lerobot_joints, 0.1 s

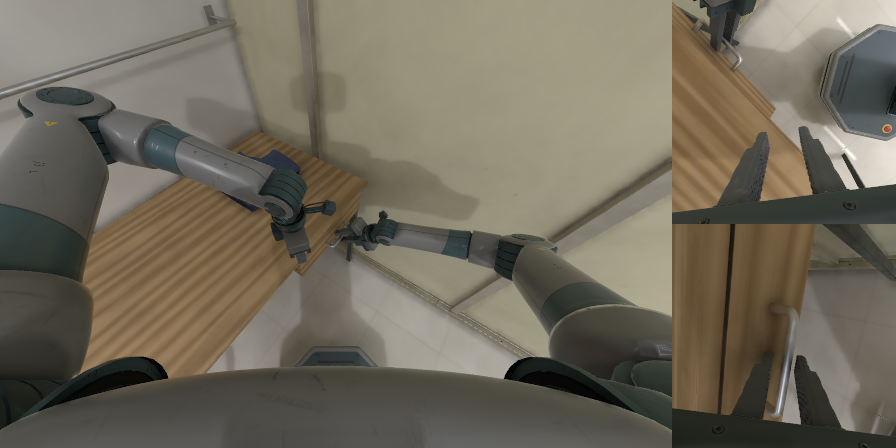R joints 48 30 -89 85 42 -24 -75, 626 -19 693, 40 58 -71, -40 -59 -70, 28. L joints 91 28 -110 133 73 -78 37, 426 101 926, 8 3 -100, -94 -34 -8, 39. Torso joints 768. Base. Head 0 54. Camera 128 -1 1482, 58 0 -82, 0 -100 0
{"right_j1.pos": 47.5, "right_j2.pos": 30.2, "right_j3.pos": -89.0, "right_j4.pos": 85.5, "right_j5.pos": 41.5, "right_j6.pos": -23.9, "right_j7.pos": -74.7, "right_grip.pos": 22, "left_j1.pos": 90.7, "left_j2.pos": 28.2, "left_j3.pos": -109.6, "left_j4.pos": 133.1, "left_j5.pos": 72.7, "left_j6.pos": -78.5, "left_j7.pos": 37.1, "left_grip.pos": 30, "t1.pos": 767.5, "forward.pos": 0.0, "left.pos": 0.0, "turn_left.pos": 0.0, "pan.pos": 0.1, "tilt.pos": 54.5}

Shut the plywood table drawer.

{"right_j1.pos": 47.4, "right_j2.pos": 30.3, "right_j3.pos": -89.0, "right_j4.pos": 85.4, "right_j5.pos": 41.6, "right_j6.pos": -23.5, "right_j7.pos": -74.8, "right_grip.pos": 23, "left_j1.pos": 90.7, "left_j2.pos": 28.2, "left_j3.pos": -109.6, "left_j4.pos": 133.2, "left_j5.pos": 72.7, "left_j6.pos": -78.5, "left_j7.pos": 37.2, "left_grip.pos": 30, "t1.pos": 767.6, "forward.pos": 0.0, "left.pos": 0.0, "turn_left.pos": 0.0, "pan.pos": 0.1, "tilt.pos": 54.4}
